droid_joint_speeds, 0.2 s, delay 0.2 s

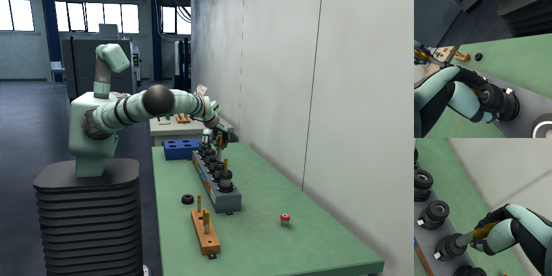R joints 109 75 -95 115 92 -59 69, 529 -177 221, 0 0 -100, 94 34 0, 11, tips 13 25 104, 20 50 105, 6 46 105. L joints 84 49 -69 76 149 -90 -48, 528 107 139, 0 0 -100, 40 92 0, 44, tips 13 -10 104, 20 -67 105, 5 -66 105. Torso joints 223. Camera 239 -1313 576, 19 95 -26, 98 -20 1

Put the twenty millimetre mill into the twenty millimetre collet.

[-0.04, -0.01, 0.00, -0.05, -0.03, 0.04, -0.05, 1.00, 0.000, 0.000, 0.000, 0.000, 0.000, 0.000, 0.000, 0.000, 0.000, 0.00, 0.03, 0.00, 0.04, -0.03, 0.06, 0.06, 0.64, 0.014, 0.049, 0.010, 0.005, -0.032, 0.005, -0.005, -0.026, 0.009, 0.000]
